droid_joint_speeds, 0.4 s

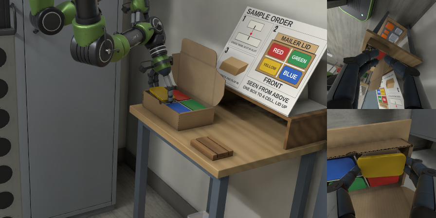R joints -31 6 90 -34 -104 -61, 486 -50 78, 18 12 -98, 0 99 12, 97, tips 0 -56 145, 12 58 147, -12 58 147. L joints 2 5 117 7 -87 -149, 520 165 237, -3 -42 -91, 92 35 -19, 10, tips 0 14 145, 12 -13 146, -12 -13 146. Torso joints 735. Base. Camera -434 -1483 706, 50 78 -38, 85 -52 7

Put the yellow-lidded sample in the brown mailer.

[0.00, 0.00, 0.00, 0.00, 0.00, 0.00, 0.18, 0.000, -0.041, -0.003, 0.000, 0.038, -0.002, 0.000, 0.038, -0.002, 0.00, 0.00, 0.00, 0.00, 0.00, 0.00, 0.92, 0.000, 0.000, 0.000, 0.000, 0.000, 0.000, 0.000, 0.000, 0.000, 0.000, 0.000, 0.000, 0.000]
